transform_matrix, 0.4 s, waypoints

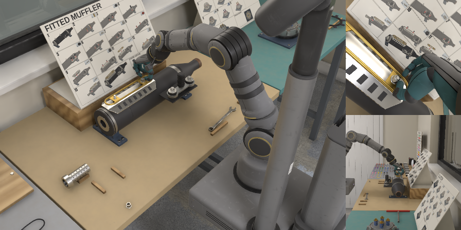R 578 -36 959, 0 0 -100, 100 0 0, 7, tips 15 25 90, 15 53 91, 5 37 62. Base. Camera -306 773 1828, 51 -55 -66, -74 -68 0
matrix: -0.001 1.000 -0.004 0.578 1.000 0.001 -0.001 -0.036 -0.001 -0.004 -1.000 0.959; gripper: 0.007; thumb: 0.015 0.025 0.090; index: 0.015 0.053 0.091; middle: 0.005 0.037 0.062
base: 0.000 0.000 0.000

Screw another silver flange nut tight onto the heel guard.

matrix: 0.001 1.000 0.001 0.581 1.000 -0.001 0.005 -0.012 0.005 0.001 -1.000 0.959; gripper: 0.008; index: 0.015 0.054 0.091; middle: 0.005 0.037 0.063
base: 0.000 0.000 -0.001
